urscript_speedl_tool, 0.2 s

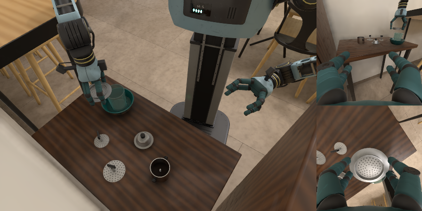R -232 527 464, -1 100 -1, -15 1 99, 80, tips 19 -48 131, 19 48 131, -19 48 132, -19 -48 131. L 258 589 456, -87 8 -48, -48 -2 88, 85, tips 19 51 131, 19 -51 131, -19 -51 131, -19 51 131. Base. Camera 654, -4 80 60, 100 5 0

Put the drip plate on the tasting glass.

speedl(in_tool([-0.130, 0.033, 0.030, 0.01, -0.01, -0.33]), a=5) # right
rq_move(106) # right
set_thumb([0.000, 0.000, 0.000]) # right
set_index([0.000, 0.000, 0.000]) # right
set_middle([0.000, 0.000, 0.000]) # right
set_ring([0.000, 0.000, 0.000]) # right
speedl(in_tool([0.000, 0.000, 0.000, 0.00, 0.00, 0.00]), a=5) # left
rq_move(59) # left
set_thumb([0.000, 0.000, 0.000]) # left
set_index([0.000, 0.000, 0.000]) # left
set_middle([0.000, 0.000, 0.000]) # left
set_ring([0.000, 0.000, 0.000]) # left
set_base([0.000, 0.000, 0.00])
